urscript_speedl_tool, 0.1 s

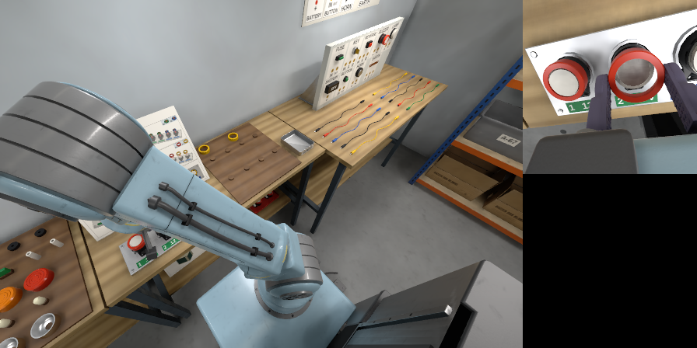R -341 593 279, -22 94 25, 76 0 65, 48. Base. Camera 1466, 0 77 64, 100 0 0

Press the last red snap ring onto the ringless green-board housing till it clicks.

speedl(in_tool([-0.004, 0.002, 0.022, 0.00, 0.00, 0.00]), a=5)
rq_move(128)
set_base([0.000, 0.000, 0.00])
